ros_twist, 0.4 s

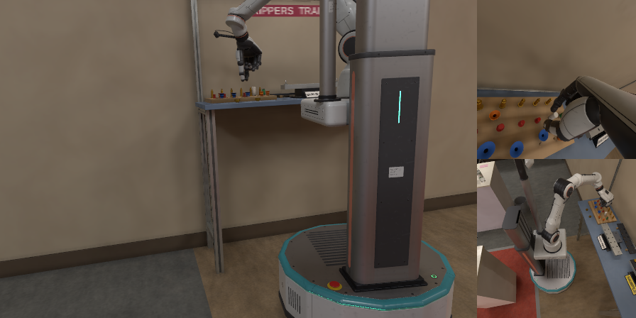R 570 359 967, 2 -2 -100, 88 -47 3, 1, tips 31 43 177, 30 88 178, 8 43 107, -11 34 112, -27 44 135. Base. Camera -1203 552 934, 97 -7 -21, -9 -100 -5

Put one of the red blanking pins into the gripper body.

twist: {linear: {x: 0.019, y: 0.007, z: -0.084}, angular: {x: -0.02, y: 0.01, z: -0.07}}
gripper: {position: 0.002}
thumb: {thumb_x: 0.000, thumb_y: 0.000, thumb_z: 0.000}
index: {index_x: 0.000, index_y: 0.000, index_z: 0.000}
middle: {middle_x: 0.000, middle_y: 0.011, middle_z: -0.016}
ring: {ring_x: -0.001, ring_y: 0.006, ring_z: -0.015}
little: {little_x: 0.002, little_y: -0.007, little_z: -0.014}
cmd_vel: {linear: {x: 0.000, y: 0.000}, angular: {z: 0.000}}
